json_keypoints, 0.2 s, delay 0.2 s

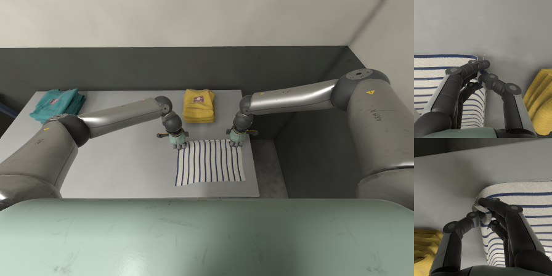R 521 -151 852, 11 -1 -99, -99 0 -11, 0, tips 0 -4 142, 23 1 142, 0 13 146, -23 4 143. L 507 143 853, 12 0 -99, 99 1 12, 0, tips 0 2 141, 23 2 141, 0 -14 147, -23 -2 143. Base. Head 0 60. Camera 123 0 1583, 49 0 -87, 0 -100 0
{"right": {"points": [506.9, -150.3, 971.4, 530.5, -151.3, 853.3, 510.7, -151.3, 851.0], "thumb": [0.0, -4.2, 141.5], "index": [23.0, 1.1, 142.0], "middle": [0.0, 13.2, 146.2], "ring": [-23.0, 3.6, 143.5]}, "left": {"points": [492.5, 142.6, 972.1, 516.6, 142.9, 854.1, 496.7, 142.7, 851.8], "thumb": [0.0, 1.7, 141.3], "index": [23.0, 2.5, 141.2], "middle": [0.0, -14.1, 147.1], "ring": [-23.0, -1.9, 143.0]}, "base": [0.0, 0.0, 0.000], "head": [0.001, 1.050]}

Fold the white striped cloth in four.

{"right": {"points": [485.5, -150.6, 980.6, 517.8, -151.6, 864.6, 498.2, -151.6, 860.9], "thumb": [0.0, 10.9, 132.5], "index": [23.0, -0.2, 141.5], "middle": [0.0, -1.8, 141.0], "ring": [-23.0, -0.5, 141.6]}, "left": {"points": [469.2, 142.6, 980.5, 502.0, 142.8, 864.6, 482.4, 142.7, 860.8], "thumb": [0.0, -13.1, 132.2], "index": [23.0, 2.8, 140.8], "middle": [0.0, 2.2, 141.2], "ring": [-23.0, 1.9, 141.1]}, "head": [0.002, 1.047]}
